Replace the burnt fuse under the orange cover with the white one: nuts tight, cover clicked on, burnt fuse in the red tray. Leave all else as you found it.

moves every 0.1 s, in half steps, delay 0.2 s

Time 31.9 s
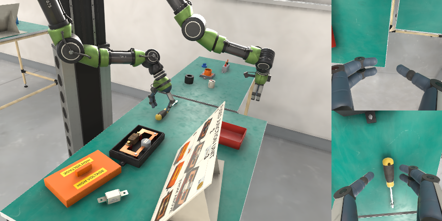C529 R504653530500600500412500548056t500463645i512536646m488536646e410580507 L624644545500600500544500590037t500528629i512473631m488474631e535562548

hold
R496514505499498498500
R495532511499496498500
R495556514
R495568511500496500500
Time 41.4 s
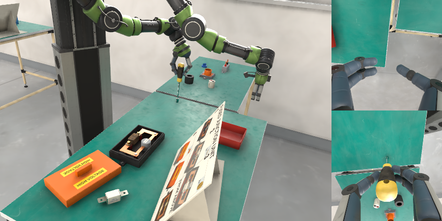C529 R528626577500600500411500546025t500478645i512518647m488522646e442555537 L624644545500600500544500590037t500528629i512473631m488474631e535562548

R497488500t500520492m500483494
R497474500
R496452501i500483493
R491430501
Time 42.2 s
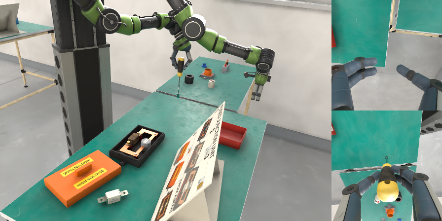C529 R527616577500600500411500546023t500479645i512517646m488521646e440557536 L624644545500600500544500590037t500528629i512473631m488474631e535562548

R348474521498516501500
R343488515498518501500
R355494487498520501500
R379498449498522501500
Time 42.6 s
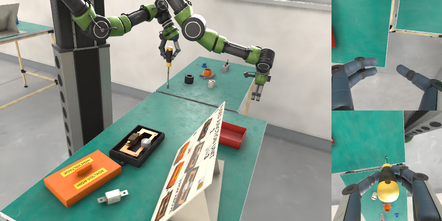C529 R509606580501600500415501552022t500480644i512517646m488521646e428566534 L624644545500600500544500590037t500528629i512473631m488474631e535562548

R431498404500522503500
R482498372500522503500
R518498354500522503500
R532500346498522501500
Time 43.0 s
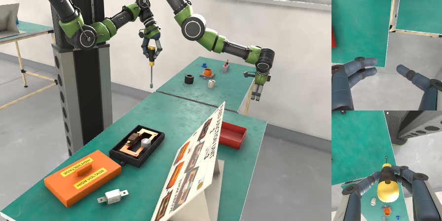C529 R489605574501600500421501562022t500480644i512517646m488521646e415574527 L624644546500600500544500590037t500528629i512473631m488474631e535562548

R536498345498522501500
R536498345499522498500
R536496348499520498500
R534496352499516498500
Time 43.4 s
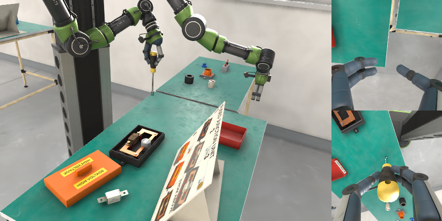C529 R493605549500600500430499571022t500480644i512517646m488521646e413578516 L624644545500600500544500590037t500528629i512473631m488474631e535562548

R530498367497512500500
R527498387497510500500
R519498417
R512498445499504498500
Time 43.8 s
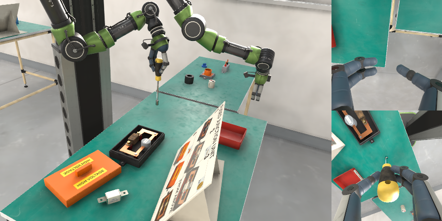C529 R499605525500600501437499578022t500480644i512517646m488521646e413579509 L624644545500600500544500590037t500528629i512473631m488474631e535562548

R505498469
hold
hold
hold
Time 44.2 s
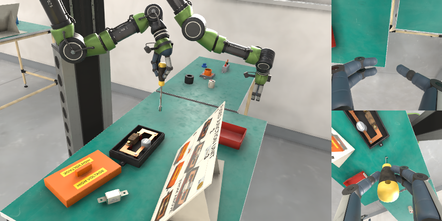C529 R502605513500600500439500580022t500480644i512517646m488521646e413579506 L624644545500600500544500590037t500528629i512473631m488474631e535562548

hold
B501496497
Rt500526488m500475489 B505484488
B509468478
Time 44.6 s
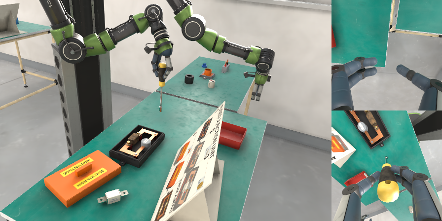C529 R503605513500600500440500580022t500480644i512517646m488521646e413579506 L624644545500600500544500590037t500528629i512473631m488474631e535562548

B513456470
R485496486 B514452466
B513456468
B509467476
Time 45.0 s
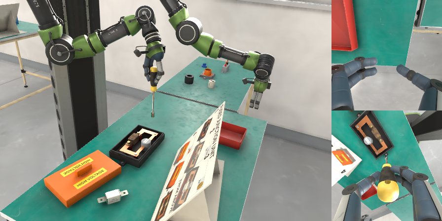C529 R491605496500600499445500584022t500480644i512517646m488521646e403579496 L615644520500600499550501586037t500528629i512473631m488474631e527562532

B504484488
hold
hold
hold
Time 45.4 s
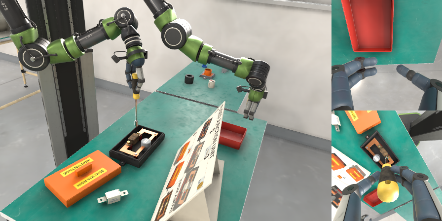C529 R478605480501600501450500587022t500480644i512517646m488521646e390579487 L602643497501600501555499583037t500528629i512473631m488474631e517562513

hold
hold
hold
hold
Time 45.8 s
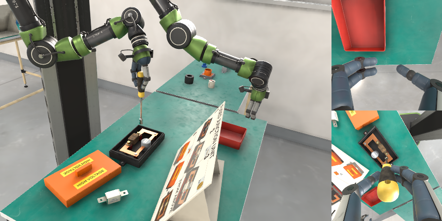C529 R482605484500600499450500587022t500480644i512517646m488521646e391579487 L606645501500600500555501583037t500528629i512473631m488474631e518562514

hold
hold
hold
hold
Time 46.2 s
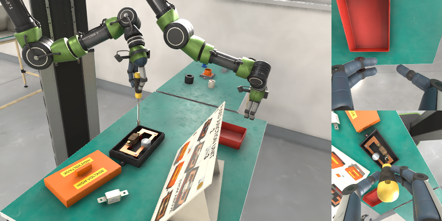C529 R480605482500600500450500587022t500480644i512517646m488521646e391579487 L604644499500600500555500583037t500528629i512473631m488474631e517562514

hold
R493498497 L488494511499494498500t500502500i500497500m500497500
L484496529499486498500t500511508i500489508m500489508
L476498562498470497500i500490507m500490507
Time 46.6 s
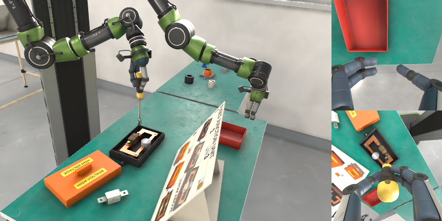C529 R481605483500600500450500587022t500480644i512517646m488521646e391579487 L605644500500600500555500583037t500528629i512473631m488473631e517562514

Rt500525489i500477489 L466502589498454494500i500492506m500492506
L456502613497436492500
L449502624499420491500
L443500625500408490500
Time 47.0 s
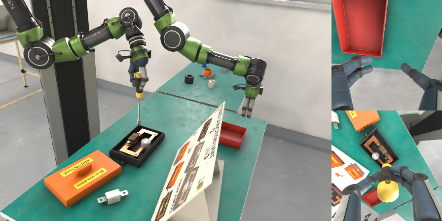C529 R480605483500600500450500587022t500480645i512517646m488521646e391579487 L601644510502600499539500592059t500539637i512463638m488463638e513566518

L437500617500402490500
L420500595502398489500
L405502566503394488500
L391502530503396483500
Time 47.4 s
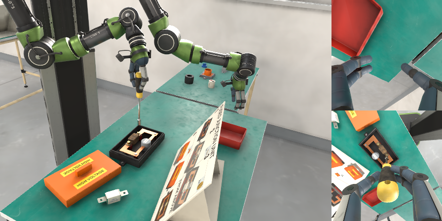C529 R480605483500600500450500587022t500480645i512517646m488521646e391579487 L592645530509600501488500599060t500539637i512462639m488462639e506571526

L382500501501398477500
L378500482494402465500
L377500473486404453500
R494506502500508500500 L376502471480398452500
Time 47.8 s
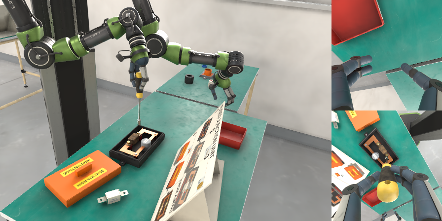C529 R481605483500600500450500587022t500480645i512517646m488521646e391579487 L575645535518598509435505576060t500539637i512462639m488462639e494577530

R492516503500520500500 L377500470474388457500
R492526506502542499500 L380500471472376471500
R494530505502562499500 L385500470468370486500
R497530502502570499500 L386500469468366503500
